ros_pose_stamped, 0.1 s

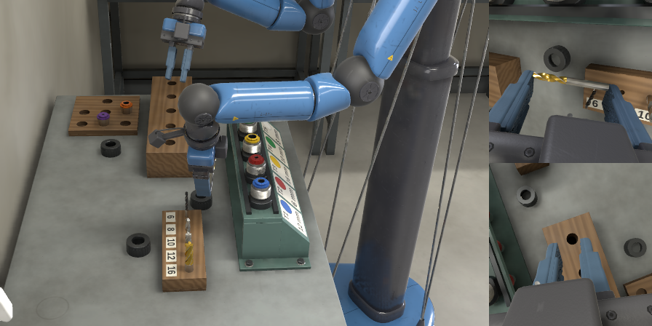R 436 -203 233, 39 39 -83, 80 -59 11, 23. L 493 61 140, -24 -31 -92, 53 76 -39, 79. Base. Camera 1051 1127 947, -44 -72 -54, -87 50 4
right_pose: {position: {x: 0.4361, y: -0.2029, z: 0.2326}, orientation: {x: -0.848, y: -0.445, z: -0.276, w: 0.083}}
right_gripper: {position: 0.0230}
left_pose: {position: {x: 0.4935, y: 0.0605, z: 0.1396}, orientation: {x: -0.295, y: -0.934, z: 0.187, w: 0.067}}
left_gripper: {position: 0.0790}
base: {forward: 0.0000, left: 0.0000, turn_left: 0.000}

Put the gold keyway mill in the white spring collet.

right_pose: {position: {x: 0.4411, y: -0.1770, z: 0.2241}, orientation: {x: -0.829, y: -0.426, z: -0.339, w: 0.130}}
left_pose: {position: {x: 0.4963, y: 0.0333, z: 0.1565}, orientation: {x: -0.295, y: -0.915, z: 0.261, w: 0.087}}
left_gripper: {position: 0.0697}
base: {forward: -0.0002, left: 0.0000, turn_left: 0.000}
